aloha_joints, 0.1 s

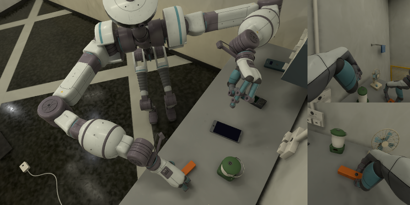R joints 127 31 -94 93 -99 45 -143, 828 78 23, -9 24 -97, 83 56 6, 24, tips 22 36 153, 29 80 154, 6 80 154. L joints 83 92 -28 135 49 -37 86, 670 309 304, 60 -49 -63, -79 -21 -58, 0, tips 30 -54 100, 26 -60 154, 8 -54 93. Torso joints 287. Camera 990 74 875, -56 -7 -83, 11 98 -16
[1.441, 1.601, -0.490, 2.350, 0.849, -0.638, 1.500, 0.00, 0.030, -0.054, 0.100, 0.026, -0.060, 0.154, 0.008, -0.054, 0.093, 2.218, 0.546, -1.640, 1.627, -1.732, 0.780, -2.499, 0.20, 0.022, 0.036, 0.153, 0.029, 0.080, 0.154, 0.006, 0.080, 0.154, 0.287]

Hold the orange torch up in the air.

[1.440, 1.535, -0.481, 2.346, 0.860, -0.680, 1.417, 0.00, 0.030, -0.054, 0.100, 0.026, -0.059, 0.154, 0.008, -0.054, 0.093, 2.234, 0.551, -1.626, 1.644, -1.735, 0.797, -2.438, 0.08, 0.026, 0.071, 0.140, 0.029, 0.057, 0.146, 0.006, 0.069, 0.150, 0.287]
